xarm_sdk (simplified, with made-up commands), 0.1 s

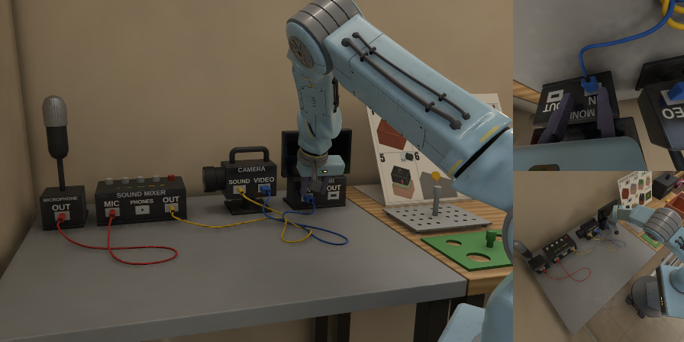R 589 -356 58, 30 -26 -92, 67 75 0, 37. Camera 62 598 372, 56 -79 -24, -82 -58 0
arm.set_servo_cartesian([589.0, -355.5, 58.4, 179.9, 23.2, 138.2])
arm.set_gripper_position(439)

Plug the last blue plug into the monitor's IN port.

arm.set_servo_cartesian([570.9, -340.2, 94.4, 179.9, 23.1, 138.2])
arm.set_gripper_position(595)
